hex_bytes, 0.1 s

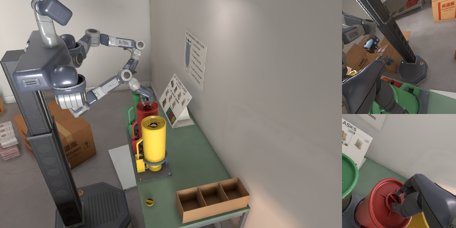R -133 783 1230, 3 100 0, 100 -3 7, 9, tips 15 29 125, 15 64 126, 6 44 75, -10 40 66, -22 39 59. L -282 729 1469, -7 100 6, 51 -1 86, 96, tips 15 36 106, 21 -130 107, 4 -131 108, -13 -131 105, -31 -125 84. Base. Camera 1779, 1 57 82, 100 -2 0

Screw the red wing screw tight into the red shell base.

8008018067FF81A58FE6B800800800800800800800800800800800800800800800800800800800800800000800800800800800800800800800800800800800800800800800800
